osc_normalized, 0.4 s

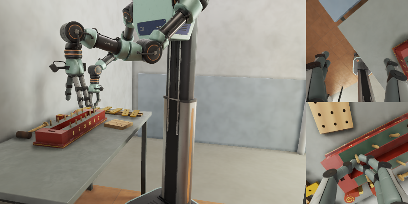R 252 -426 880, 11 9 -99, 96 25 13, 0, tips 0 -8 145, 12 12 147, -12 3 144. L 601 154 1055, 0 0 -100, 0 -100 0, 126, tips 0 75 145, 12 -74 147, -12 -74 147. Base. Camera 923 969 1222, -63 -75 -20, -77 64 2

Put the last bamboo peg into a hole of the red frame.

[0.003, 0.004, 0.014, 0.000, 0.000, 0.000, 0.79, 0.000, -0.040, 0.004, 0.000, 0.023, -0.003, 0.000, 0.054, 0.009, 0.000, 0.000, 0.000, 0.000, 0.000, 0.000, -1.00, 0.000, 0.000, 0.000, 0.000, 0.000, 0.000, 0.000, 0.000, 0.000, 0.000, 0.000, 0.000]
